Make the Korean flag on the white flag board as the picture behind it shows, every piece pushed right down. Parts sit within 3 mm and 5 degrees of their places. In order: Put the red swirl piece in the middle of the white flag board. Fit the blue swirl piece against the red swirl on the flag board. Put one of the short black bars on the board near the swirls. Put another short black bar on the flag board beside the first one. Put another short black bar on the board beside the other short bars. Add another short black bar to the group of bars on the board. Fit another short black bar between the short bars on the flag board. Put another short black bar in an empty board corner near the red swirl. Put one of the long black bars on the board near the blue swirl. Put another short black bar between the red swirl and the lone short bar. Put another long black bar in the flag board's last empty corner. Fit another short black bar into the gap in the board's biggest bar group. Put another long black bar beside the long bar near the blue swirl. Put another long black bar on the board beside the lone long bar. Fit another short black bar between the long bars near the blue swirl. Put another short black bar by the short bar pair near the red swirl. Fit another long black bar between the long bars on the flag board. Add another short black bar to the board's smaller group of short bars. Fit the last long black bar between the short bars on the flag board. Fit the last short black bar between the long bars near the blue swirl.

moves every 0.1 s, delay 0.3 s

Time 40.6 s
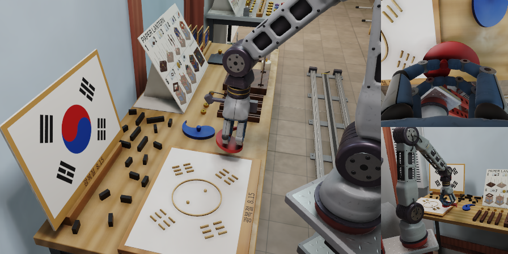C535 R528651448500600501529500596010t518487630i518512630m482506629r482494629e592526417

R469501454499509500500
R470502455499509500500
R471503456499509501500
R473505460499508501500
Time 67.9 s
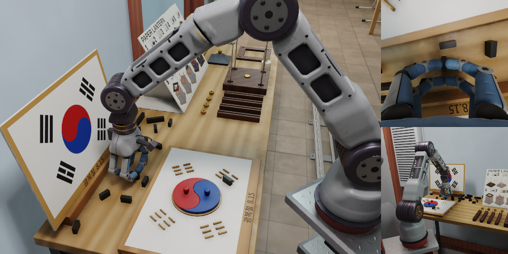C535 R457665430500600500457500410004t518489631i518509631m482507629r482495630e535550419

R542482499500509500500
R549488498500510500500
R551494498500511500500
R551498498500511499500
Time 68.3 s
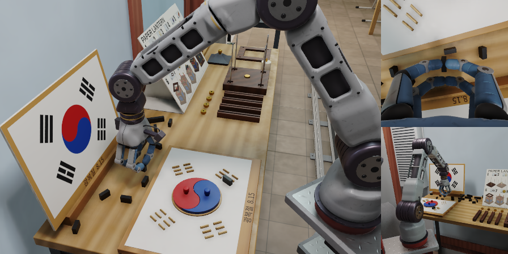C535 R465656430500600500452500412004t518489631i518509631m482507629r482495630e545543418

R551500498500511499500
R550501498500511499500
R549502498500510499500
R544504498500508499500
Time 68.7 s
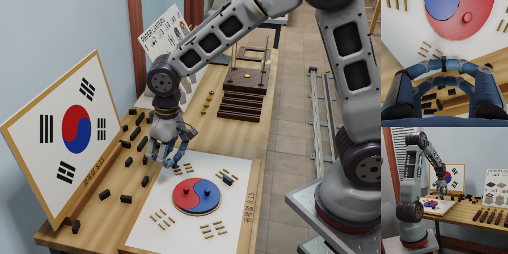C535 R486653429499600500439500421004t518489631i518509631m482507629r482495630e562534417

R538505499500507500500
R527508499
R517509499
R507507500
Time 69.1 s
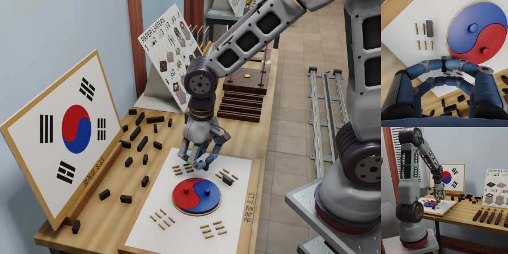C535 R507654428500600500428500431004t518489631i518509631m482507629r482495630e577528415

R502504500
hold
hold
hold
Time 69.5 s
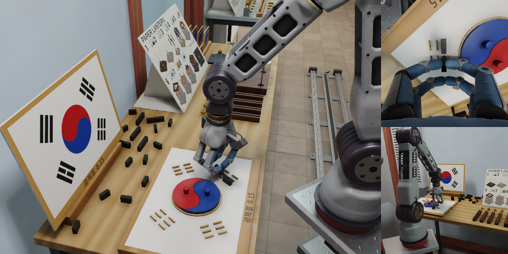C535 R515657428500600500426500433004t518489631i518509631m482507629r482495630e581527415

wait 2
R500501500
R500503500
R500505500500499500500
R500505500
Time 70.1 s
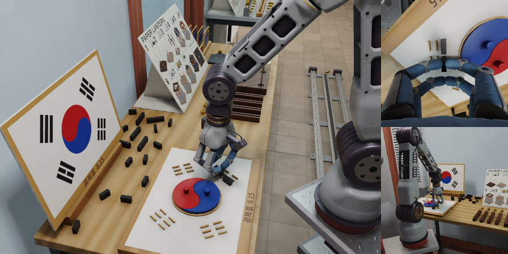C535 R515658428500600500426500433004t518489631i518509631m482507629r482495630e581528415

R500505500
R500505500
R500504500
R500503500
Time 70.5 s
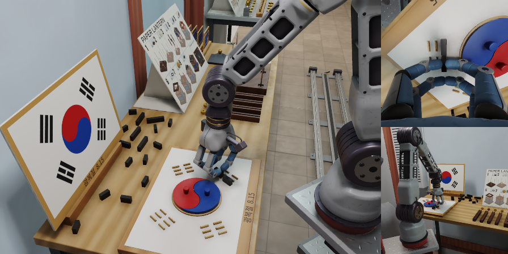C535 R515660428500600500426500432004t518489631i518509631m482507629r482495630e579528415

hold
R500500500
hold
hold
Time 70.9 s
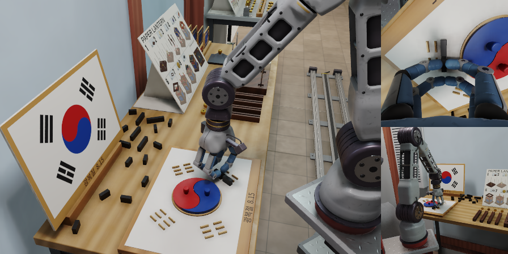C535 R515661428500600500426500432004t518489631i518510631m482507629r482495630e578528415

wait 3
R500500500t500503498i500496498m500498499r500502499
R500499500t500501500i500499500m500499500r500501500
Rt500499500i500501500m500501500r500499500
R500500500
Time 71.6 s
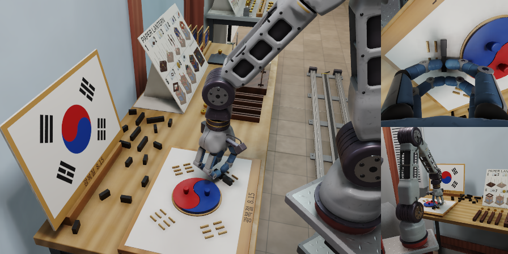C535 R515661428500600500426500432004t518489631i518509631m482507629r482495630e578528415

Rt500498500i500502500m500501500r500499500
Rt500496500i500504500m500504500r500494500
Rt500495499i500506499m500507500r500491500
Rt500497499
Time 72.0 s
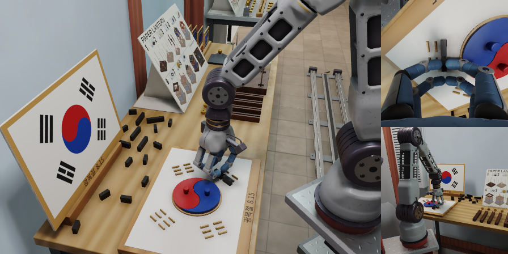C535 R515661428500600500426500432006t518488631i518510631m482508630r482493630e578528415

R500497500m500505501
R498493502i500501500
R491488511500502500500
R483485521500504500500
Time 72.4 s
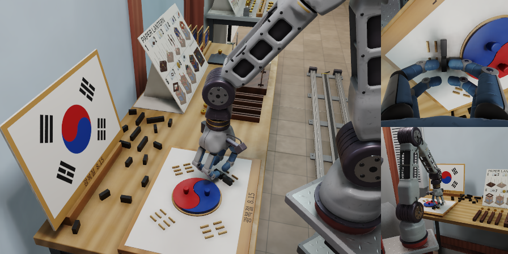C535 R515661428500600500426500432016t518484630i518515630m482514630r482486630e578528415

R475487530500508500500
R470492536500511500500
R467497539500513500500
R467499539500513500500
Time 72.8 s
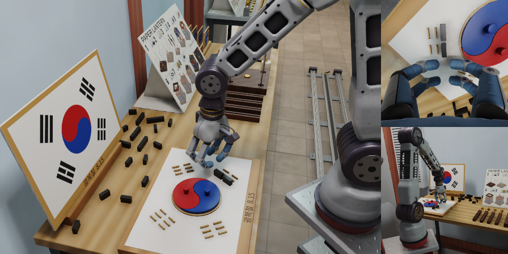C535 R510655434500600500424500436016t518484630i518516630m482516631r482484630e579528416

R468500539500513500500
R468500539501513500500
R467501539501513500500
R467501539501513500500
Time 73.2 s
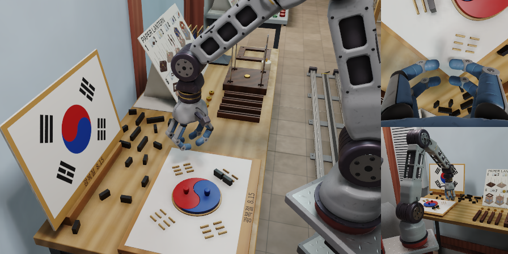C535 R496654450500600499413500451016t518484630i518516630m482516631r482484630e568532423

R468503539500513501500
R470506537500513501500
R473511532501510500500
R478514526501507500500
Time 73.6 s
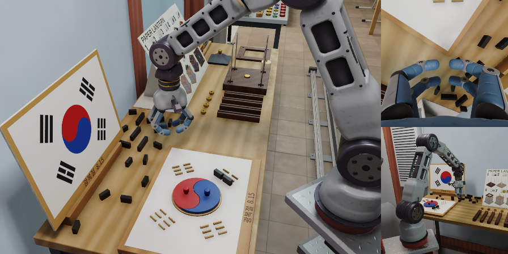C535 R482654467501600500405501469016t518484630i518516630m482516631r482484630e555539432

R486516517500504501500
R493515509500502501500
R497510503
R499505501
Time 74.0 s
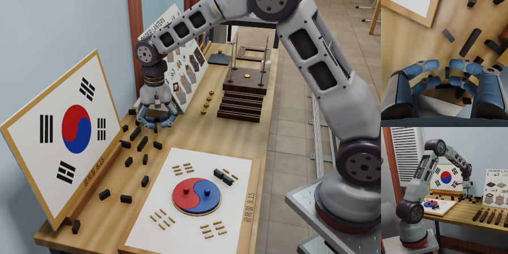C535 R472659480501600500402501482016t518484630i518516630m482516631r482484630e545548441

hold
hold
hold
hold
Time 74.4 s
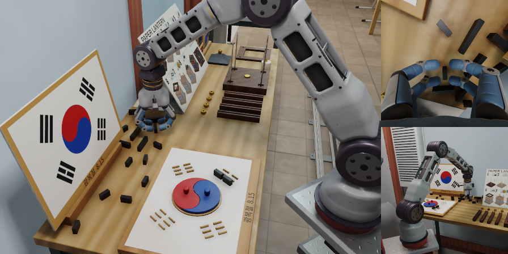C535 R471663481500600500401500483016t518484630i518516630m482516631r482484630e542551443

hold
R500503499
R499506499t500502500i500499500m500498500r500501500
R499507500t500505500i500495500m500495500r500504500
R500505500
R501503500t500504500i500495500m500495500r500504500
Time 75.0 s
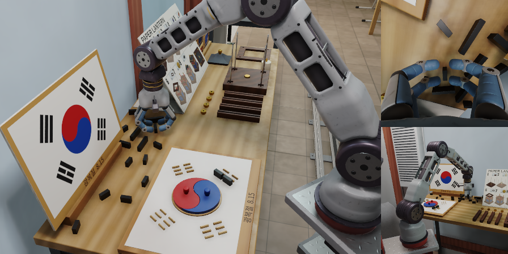C535 R471664481500600500401500483016t518484630i518516630m482516631r482484630e542551443

R500501500t500503500i500495500m500495500r500504500
Rt500503500i500495500m500495500r500504500
Rt500503500i500495500m500499500r500500501
Rt500504500i500495500m500500499
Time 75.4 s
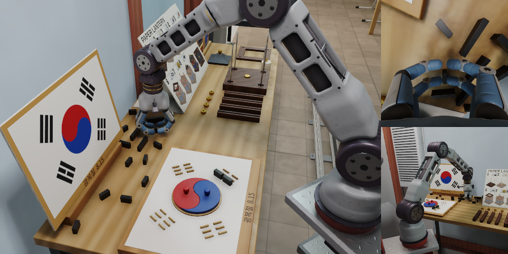C535 R471666481500600500401500483006t518489630i518511630m482511631r482488630e541552443

Rt500504500
Rt500499500i500499499m500498499r500502499
R500500500t500500498i500497497m500496498r500504498
R500497500t500500498
R501491499t500502498i500496497m500494497r500505497
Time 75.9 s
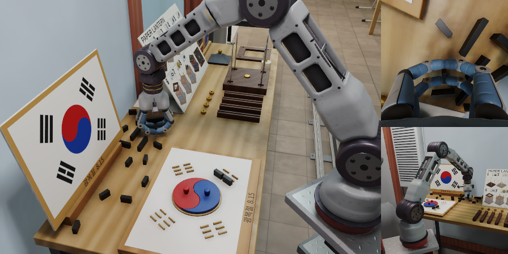C535 R471665481500600500401500483000t518493631i518506631m482510631r482489631e541551443

R506480494500499500500t500501500i500498499m500496498r500504498
R513473487500497500500t500501500
R524474476500493500500
R533480468500490500500
R537487463500489500500
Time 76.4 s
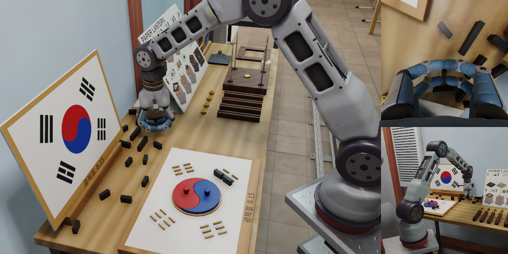C535 R472661480500600500402500483000t518492630i518505630m482509631r482489631e543549442

R538494462500489499500
R539498461500489499500
R539499461500489499500
R539500461499489500500
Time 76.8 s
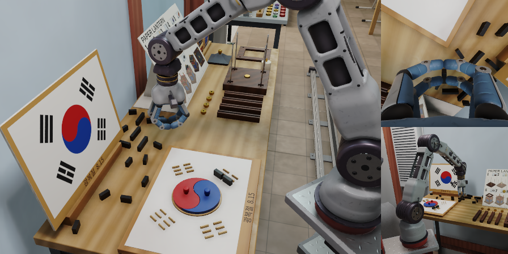C535 R484652468499600500405499470000t518492630i518505630m482510631r482489631e556538433

R539500462499489500500
R539500462500489499500
R539500461500489499500
R539501462499489500500
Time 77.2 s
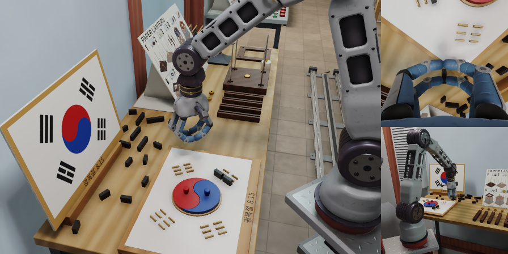C535 R501652451500600500411500455000t518492630i518505630m482510631r482489631e571531423

R538503463499490500500
R533505467499492499500
R528507472500494499500
R520510481
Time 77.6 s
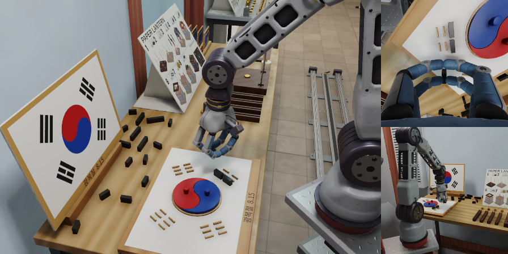C535 R517652434499600501419500441000t518492630i518505630m482510631r482489631e586527415

R512511488499499500500
R505509495
R502505498
hold
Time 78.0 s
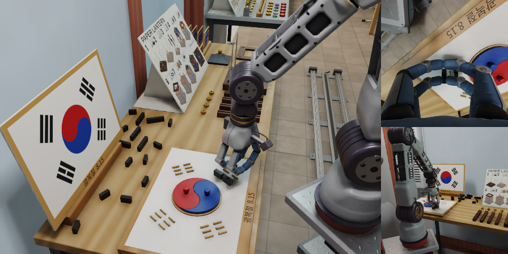C535 R530655422500600501425500434000t518492630i518505630m482510631r482489631e596525412

hold
hold
hold
hold
